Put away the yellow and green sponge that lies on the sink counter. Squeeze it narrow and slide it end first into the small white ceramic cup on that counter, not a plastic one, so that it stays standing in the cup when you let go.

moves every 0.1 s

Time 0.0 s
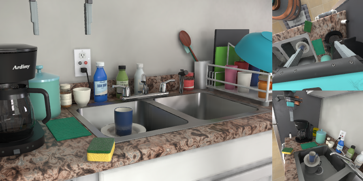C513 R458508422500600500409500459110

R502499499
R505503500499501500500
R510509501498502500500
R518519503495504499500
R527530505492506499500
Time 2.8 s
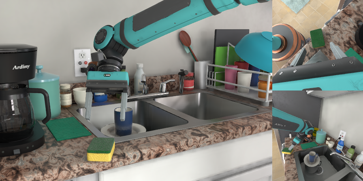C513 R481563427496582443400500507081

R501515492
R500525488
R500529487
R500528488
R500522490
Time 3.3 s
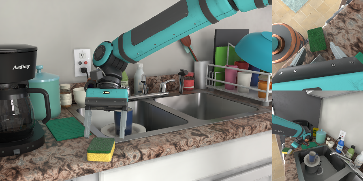C513 R481575422496582443400500507081

R501515493
R501509495
R501504498
hold
R501499500
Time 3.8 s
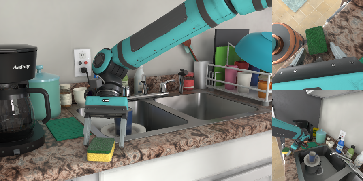C513 R481579420496582443400500507081

R501499499500500500460
R501499499500500500460
R501498500500500500460
R501498500500500500477
hold
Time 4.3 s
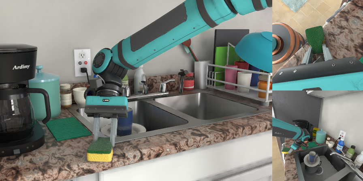C513 R481579420496582443400500507031

hold
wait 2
R502487501
R504475503502499501500
R507466508508497502500
R511464513514496503500
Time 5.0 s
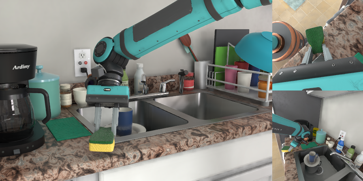C513 R482570422496585447400498505031

R515466520518495504500
R519470524519495504500
R519477526517495504500
R517482523513496503500
R511490515508498501500
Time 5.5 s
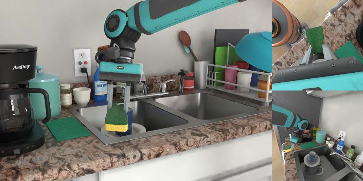C513 R490559433494595470400492496031

R506495506
R502499501501500500500
hold
R501498499
R501498499
hold
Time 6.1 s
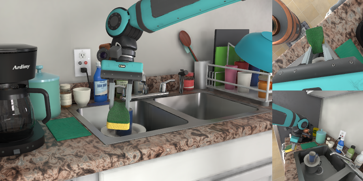C513 R490559434494596472400492496031

R501497502502499500500
R499493508505499501500
R497488515510497502500
R495484523515496504500
R493483528518495504500
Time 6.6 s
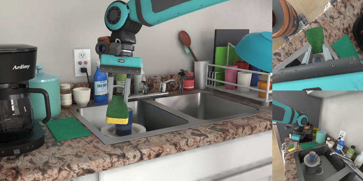C513 R489555440492599485401490491031

R491483532520495504500
R489484535520495504500
R487484537520494504500
R486485539520494505500
R484485541520495505500
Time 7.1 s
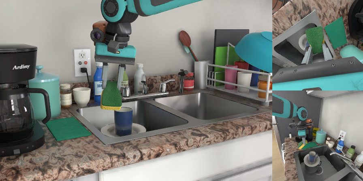C513 R482548457485598516403489479031

R483486544520495505500
R481487546521495504500
R479488549521495504500
R478489551521495504500
R477490554520494505500
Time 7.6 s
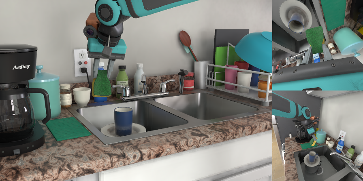C513 R472542480477587544406492467031

R475490555520494505500
R474491556520495504500
R473492556519495504500
R473493556519495504500
R473494556518495504500
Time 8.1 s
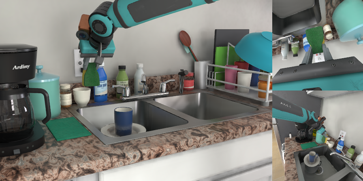C513 R460539506467568565410497457031

R473494554516496504500
R474496551513497503500
R479497543509498503500
R485498531
R492498518
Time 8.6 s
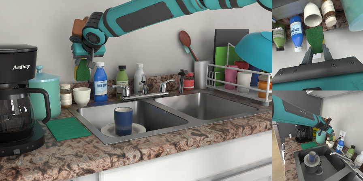C513 R449538526462557573411501454031

R498499508
R501498502501500500500
hold
hold
R501499500
R500502500499500500500
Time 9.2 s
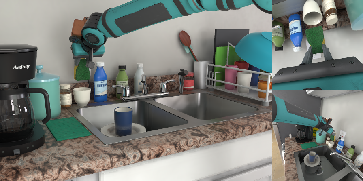C513 R449538527462556574411501454031

R499508501498500499500
R499515501497500499500
R499520500497501499500
R500522499
R501522499
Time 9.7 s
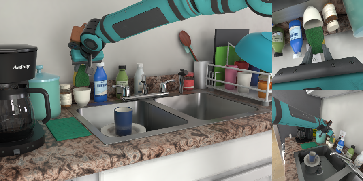C513 R448545527464559572411501454031

R502522499499500500500
R502522500
R501521500
R501522500
R501519499
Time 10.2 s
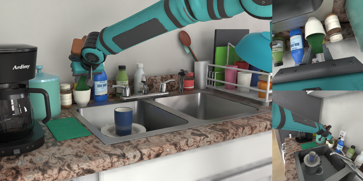C513 R448556527464560571411500454031

R501515499
R501509499
hold
hold
hold
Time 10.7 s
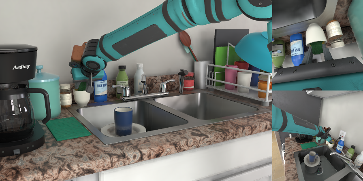C513 R448561527464560571411500454031

R502499500500500500524
R503499501500500500531
hold
hold
R501497499
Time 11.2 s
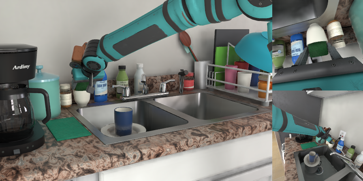C513 R448561528464560571411501454062

R501496498
R503492495
R506485490
R510474483
R513465477
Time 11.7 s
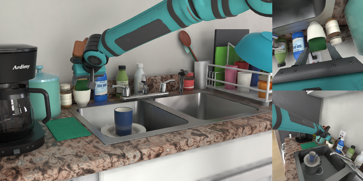C513 R450555523464560571411501454062

R515460473
R514461472500500500528
R512467476
R509474482
R506486491
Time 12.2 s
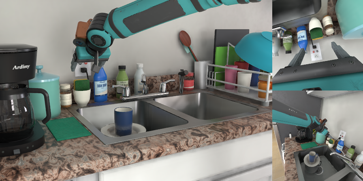C513 R455540513464560571411501454090

R503493496
hold
hold
R502498500
hold
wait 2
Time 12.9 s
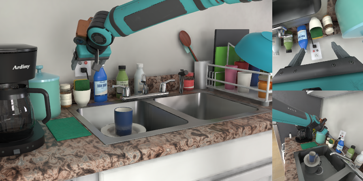C513 R456540512464560571411501454090

hold
hold
hold
hold
hold
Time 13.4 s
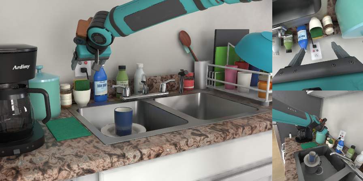C513 R456540512464560571411501454090

done
